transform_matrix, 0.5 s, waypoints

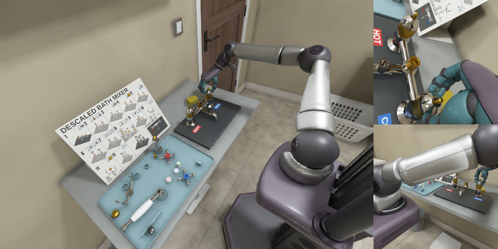R 593 -199 942, 3 1 -100, 58 81 2, 33, tips 15 22 124, 24 69 126, 6 70 125, -10 43 56, -22 42 51. Base. Camera 121 470 1504, 50 -50 -71, -76 -65 -9
matrix: -0.811 0.584 0.029 0.593 0.584 0.811 0.009 -0.199 -0.019 0.024 -1.000 0.942; gripper: 0.033; thumb: 0.015 0.022 0.124; index: 0.024 0.069 0.126; middle: 0.006 0.070 0.125; ring: -0.010 0.043 0.056; little: -0.022 0.042 0.051
base: 0.000 0.000 0.000

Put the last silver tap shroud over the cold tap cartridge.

matrix: -0.811 0.584 0.030 0.593 0.584 0.811 0.009 -0.199 -0.019 0.025 -1.000 0.943; gripper: 0.044; thumb: 0.015 0.016 0.124; index: 0.024 0.076 0.126; middle: 0.006 0.075 0.125; ring: -0.010 0.044 0.056; little: -0.021 0.040 0.053
base: 0.000 0.000 -0.001
